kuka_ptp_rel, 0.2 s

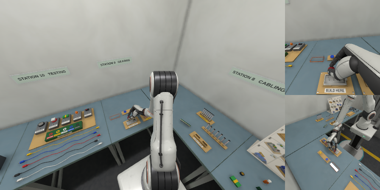R joints 29 31 130 -53 -51 89, 583 -53 77, 21 62 -76, 96 -29 2, 0, tips 21 51 177, 23 81 179, 9 62 99, -14 58 88, -30 57 79. Torso joints 540. Camera 16 115 837, 67 -37 -64, -48 -88 0

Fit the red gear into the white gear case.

PTP_REL {A1 0.12, A2 -1.02, A3 3.10, A4 2.11, A5 -1.01, A6 -2.41}
